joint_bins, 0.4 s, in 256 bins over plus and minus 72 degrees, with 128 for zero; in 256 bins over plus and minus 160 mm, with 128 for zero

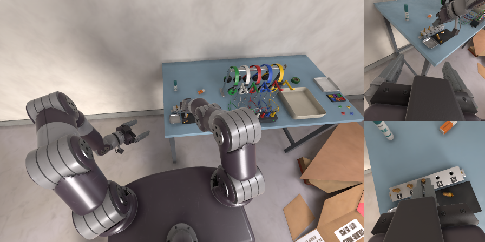R joints -8 39 83 16 -68 14 84, 616 -166 60, 60 -15 -78, -23 -97 1, 8. L joints 22 40 39 106 -71 -65 -7, 444 137 149, 56 -69 -45, -79 -62 -3, 94. Torso joints 781. Camera 12 -12 843, 53 -10 -84, -18 -98 0

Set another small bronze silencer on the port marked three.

128 129 128 126 131 128 126 15 128 128 128 128 128 128 128 255 128
